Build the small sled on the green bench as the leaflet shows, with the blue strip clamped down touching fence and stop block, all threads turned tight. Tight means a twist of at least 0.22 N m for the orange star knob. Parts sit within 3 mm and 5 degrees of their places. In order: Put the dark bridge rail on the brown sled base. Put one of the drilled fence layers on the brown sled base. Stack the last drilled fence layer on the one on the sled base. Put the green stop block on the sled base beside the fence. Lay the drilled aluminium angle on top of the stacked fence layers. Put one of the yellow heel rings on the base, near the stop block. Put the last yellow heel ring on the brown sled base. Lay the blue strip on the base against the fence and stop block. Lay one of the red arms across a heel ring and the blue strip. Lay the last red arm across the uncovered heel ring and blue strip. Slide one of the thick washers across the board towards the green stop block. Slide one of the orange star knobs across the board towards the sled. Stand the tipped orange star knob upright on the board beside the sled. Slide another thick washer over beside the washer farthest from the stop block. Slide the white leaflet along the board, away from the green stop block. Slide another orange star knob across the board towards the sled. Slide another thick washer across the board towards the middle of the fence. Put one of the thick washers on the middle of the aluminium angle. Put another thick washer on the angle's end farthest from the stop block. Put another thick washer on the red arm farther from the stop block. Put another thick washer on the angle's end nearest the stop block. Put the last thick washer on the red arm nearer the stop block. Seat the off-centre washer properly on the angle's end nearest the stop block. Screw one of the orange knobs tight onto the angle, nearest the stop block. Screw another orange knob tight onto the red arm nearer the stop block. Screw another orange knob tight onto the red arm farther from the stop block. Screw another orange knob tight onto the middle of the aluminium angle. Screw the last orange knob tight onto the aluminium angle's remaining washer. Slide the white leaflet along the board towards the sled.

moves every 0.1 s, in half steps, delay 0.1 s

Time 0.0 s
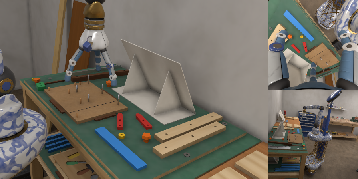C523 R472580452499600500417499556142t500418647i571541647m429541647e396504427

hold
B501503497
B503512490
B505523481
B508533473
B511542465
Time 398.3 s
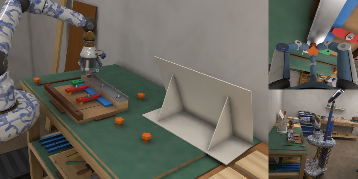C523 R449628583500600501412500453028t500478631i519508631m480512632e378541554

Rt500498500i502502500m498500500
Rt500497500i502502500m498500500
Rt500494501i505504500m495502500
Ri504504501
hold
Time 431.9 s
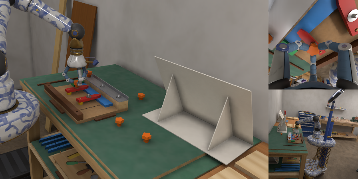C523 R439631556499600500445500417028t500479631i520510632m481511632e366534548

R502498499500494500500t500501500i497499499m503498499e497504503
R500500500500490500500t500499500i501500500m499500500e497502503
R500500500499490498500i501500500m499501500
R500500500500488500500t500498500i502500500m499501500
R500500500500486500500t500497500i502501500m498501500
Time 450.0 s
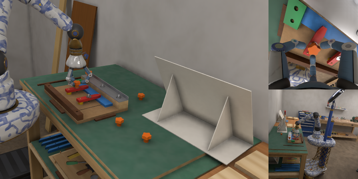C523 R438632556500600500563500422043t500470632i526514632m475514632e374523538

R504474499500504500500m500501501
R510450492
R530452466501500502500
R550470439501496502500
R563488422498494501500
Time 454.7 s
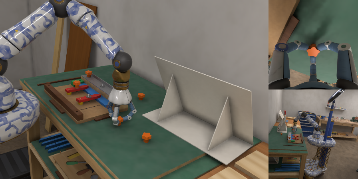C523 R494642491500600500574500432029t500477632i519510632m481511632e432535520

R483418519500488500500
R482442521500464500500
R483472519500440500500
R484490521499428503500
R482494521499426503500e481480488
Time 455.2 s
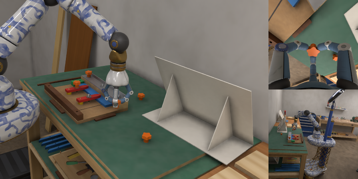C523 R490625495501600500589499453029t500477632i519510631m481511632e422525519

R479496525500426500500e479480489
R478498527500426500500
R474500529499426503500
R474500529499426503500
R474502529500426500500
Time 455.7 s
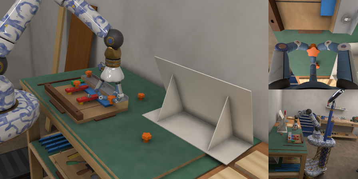C523 R485624501500600500598500521029t500477632i519510631m481511632e416520515

R474502529500426500500
R475500530500426500500
R475500530501426502500
R475502530501426502500e485490493
R474502529500426500500
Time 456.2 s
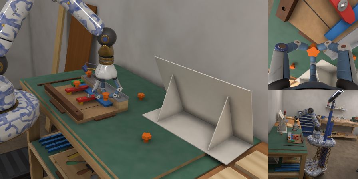C523 R478624509500600500561500579029t500477632i519510631m481511632e411515510

R475502530500426500500
R474502529498426501500
R475500530498428501500
R475500530500426500500
R474502529500426500500
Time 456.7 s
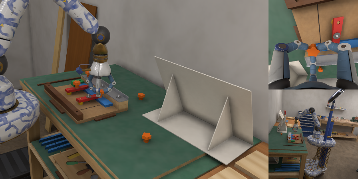C523 R471625517500600500497500600029t500477632i519510631m481511632e407512507

R474502529500426500500
R474502529500426500500
R475500530500426500500
R474502529500426500500
R474502529500426500500
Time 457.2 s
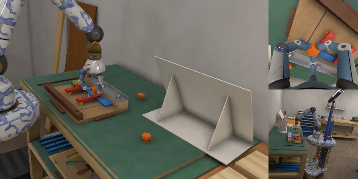C523 R464625525501600500433500575029t500477632i519510631m481511632e404510505

R474500529500426500500
R475500530498426501500
R474502529498428501500e491498505
R477502525500434500500
R482502521500450500500
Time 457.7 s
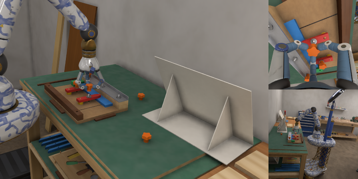C523 R457626533500600500401501515029t500477632i519510631m481511632e402510504

R488500513500466500500i495499498m507497496
R494500507500482500500
hold
hold
hold
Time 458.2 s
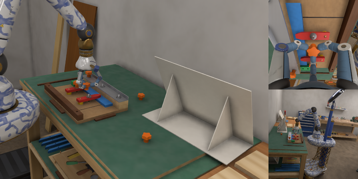C523 R454626536501600500401501487029t500477631i519511632m481511632e401509504

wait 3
R502500499
R503502497
R506504493501498502500
R505504492
R505504492
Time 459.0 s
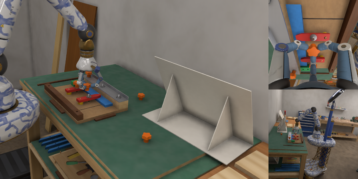C523 R455627535500600500401500486029t500477631i519511632m481511632e402510504

R506506493
R506506493
R506504493499500503500
R505504492
R505504492
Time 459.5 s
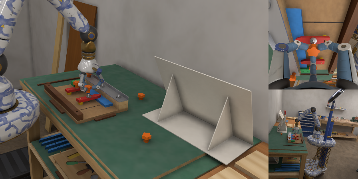C523 R456628533499600500401499486029t500477631i519511632m481511632e404510504

R504506494
R503508497500498500500
R501510497
R499510498
R500510500
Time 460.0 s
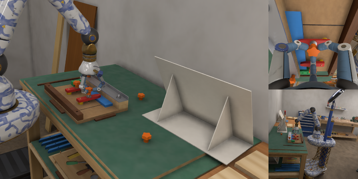C523 R457630532498600500401498486029t500477631i519511632m481511632e406511505

R501510502
R500508500
R500498500
hold
hold
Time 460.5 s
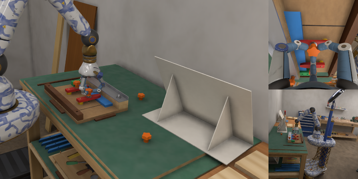C523 R457631532499600500401499486029t500477631i519511632m481511631e406511505

hold
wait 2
R499498503500528500500t500504499i492497497m507497496
R499498503500560500500t500507497i489495494m511495494
R501500502500588500500
R501500502500604500500i488496493m510494493
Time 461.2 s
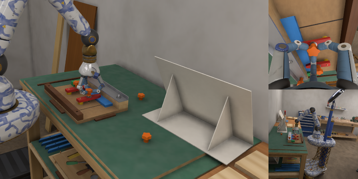C523 R457631532499600500401499515028t500478632i519510632m482512631e406511506

R501500502500612500500
R501500502502616499500m510493494
R501500502502616499500e487502522
R501498502501614502500
R503500501501614502500
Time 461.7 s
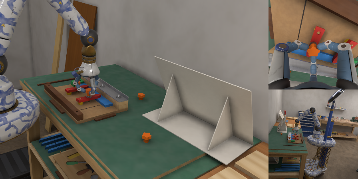C523 R457631532499600501462499593028t500478631i519510631m482511631e403512510

R503500501500616500500
R503500501500616500500
R503500501500616500500e485508529
R502500499500614500500
R504500499500616500500
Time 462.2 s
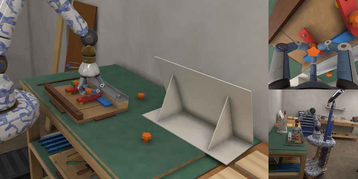C523 R457632532500600501562499578028t500478631i519510631m482511631e400513516

R504500499500616500500i487497494
R504500499500616500500e483514536
R501500497502614499500
R501500497502614499500
R503500497500614500500e482520543
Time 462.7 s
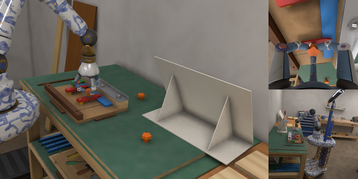C523 R457632532501600501599499484028t500477631i519510632m482511631e396516524

R501500497500614500500
R501500496500614500500
R501500496500616500500
R499500496500614500500e482534549
R499500496500614500500
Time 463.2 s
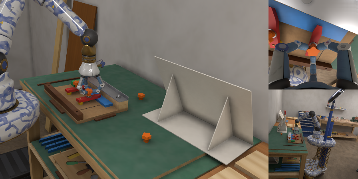C523 R457632532500600500534500406028t500477632i519510632m482510632e391522535

R499500496500614500500
R499500496500614500500
R497500497500614500500
R497500499498606501500e488542538
R497500499498566501500
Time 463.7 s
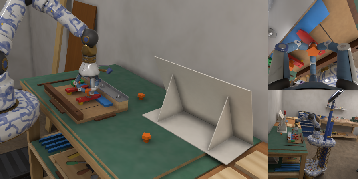C523 R457632532499600500436499424028t500477632i519510632m481510632e387531546

R497500499500526500500
hold
hold
R497500499500494500500t500506497i491498495m508495495
R497498499500488500500t500502499i497499499m503498499
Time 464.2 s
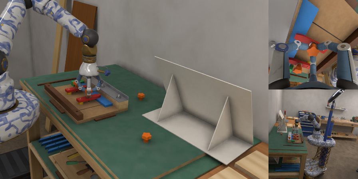C523 R457632532499600499421499438028t500477632i519510632m481510632e386535549

R497498499500486500500t500499500i501500500m500501500
R499498498500486500500t500499500m499501500
R499498498500484500500t500498500i501501500m499501500
R500498500500478500500t500498500i502502500m498502500
R498496501502460499500t500495500i505504500m495504500
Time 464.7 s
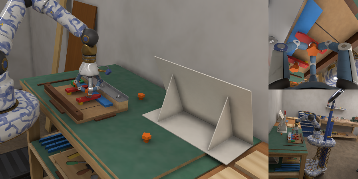C523 R457631532499600499430499429032t500474632i520510632m479511632e387534548

R500496500502440499500t500495500e506480481
R499498498500416500500t500497500i504503500
R500498500500396500500
R500498500500388500500t500501500
R502498499500386500500
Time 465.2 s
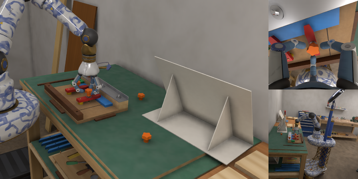C523 R457631532500600500495500400043t500470632i525514632m475515632e388527542

R501498502500386500500e517472460
R500498500500388500500
R500500500500388500500
R500500500500386500500
R500498500500386500500e517482464
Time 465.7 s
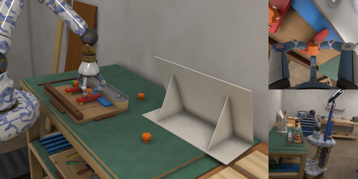C523 R457631532500600500585500447043t500471632i526515632m474515632e393519530

R500498500500388500500
R500500500500388500500
R500500500500388500500
R500498500500388500500
R500498500500386500500e513494476
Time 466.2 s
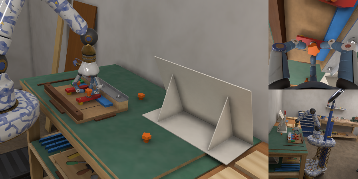C523 R457631532500600500588500547043t500471632i526515632m474515632e397514520

R500500500500386500500
R501500502500388500500
R500500500500388500500
R500500500500388500500
R500500500500386500500
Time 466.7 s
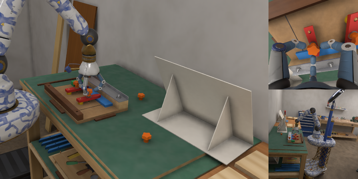C523 R457631532499600501503499600043t500471632i526515632m474515632e401512513

R500498500500388500500
R500498500499388498500
R500500500499388498500e506498487
R500500500500386500500
R500500500500388500500
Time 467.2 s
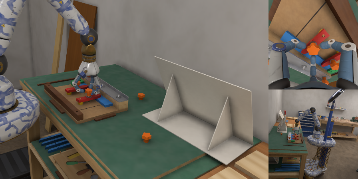C523 R457631532500600500415499552043t500471632i526515632m474515632e404511508

R500498500500388500500
R500500500500394500500
R500500500500434500500
R500500500500476500500
hold
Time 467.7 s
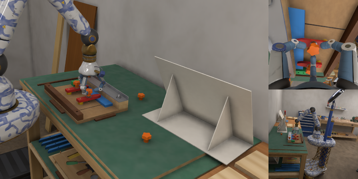C523 R457631532499600500403499474043t500471632i526515632m474515632e406511504

hold
R499500498500504500500t500503500i498499500m502499500
R499500498500508500500t500509500i493496500m507496500
R500500500500510500500t500501500i499500500m501499500
R500500500500510500500t500503499i495497498m505497498
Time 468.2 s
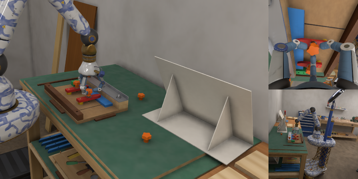C523 R457631532499600500403499476035t500476632i522513633m478513633e406511504

R500498500500512500500t500501500i497498500m503499500
R500498500500518500500i496498500m504498500
R501500502500536500500t500503501i501501501m499501501
R500500500500560500500t500504500
R502500499500586500500t500502499i495497498m504496498
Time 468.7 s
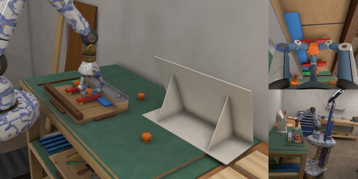C523 R457631532499600500400499499032t500477633i521512633m479513633e406511504

R499500498500604500500t500505496i490494494m510493494
R497500499500612500500t500507495i486492492m514492492
R499500498503614501500
R499500498503614501500t500508495i488494493m512494493e489502521
R499500498500614500500
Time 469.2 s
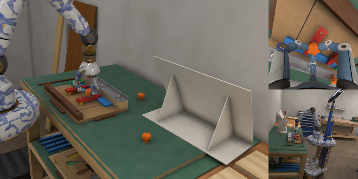C523 R457631532500600501444499583028t500478632i519511632m481511632e404511508

R498500501500612500500i489493493
R498500501501614502500
R498500501501614502500
R498500501500614500500
R498500501502614499500e484506525
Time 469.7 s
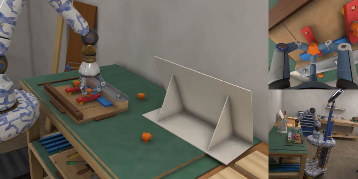C523 R457631532500600501544500590028t500478632i519511632m481510632e401512514

R498500501502614499500
R498500501500614500500
R498500501500614500500
R498500501500614500500
R499500503500616500500e482516538
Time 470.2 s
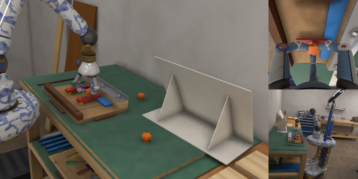C523 R457631532500600500600500506028t500478632i519511632m481511632e397514521

R501500502500616500500
R501500502502612499500
R500500500502614499500e482524543
R500500500500614500500
R501500502498614501500
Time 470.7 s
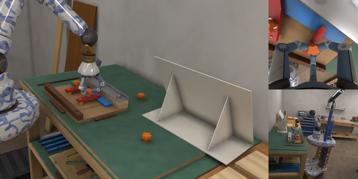C523 R457631532500600501553501415028t500478632i520510632m481511632e392519531

R502500499500614500500
R502500499500614500500
R502500499500614500500i489492493m510493494
R502500499500614500500e485542546
R501500497500606500500
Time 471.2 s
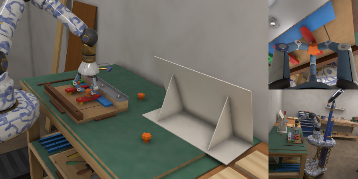C523 R457631532500600501452500412028t500477632i520510632m481510632e388527542

R501498497498566501500
R501498497498524501500
R501500497500504500500
hold
hold
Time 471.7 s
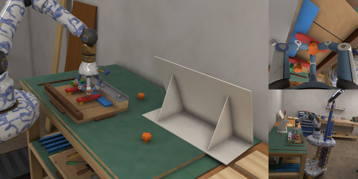C523 R457631532500600501421500438028t500477632i519510632m481510632e386533548

R501498497500494500500t500506496i492494494m508495495
R501498497500490500500t500502499i497498499m503498499
R501500497500488500500t500499500i501500500m500501500
R501500497498486501500t500499500i501501500m499501500
R501500497498484501500t500498500i502501500m499502500
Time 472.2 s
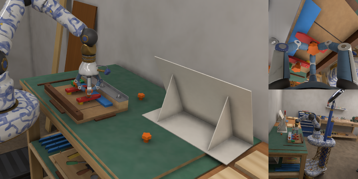C523 R457631532500600501425500433030t500476632i520511633m479510632e386532547

R501500497500478500500t500497500i502501500m499502500
R501500497500460500500t500494500i506503500m496504500
R502500499500438500500t500495500i505503500m496504500
R501500502500416500500e511474471
R500498500500398500500i501501500m499502500
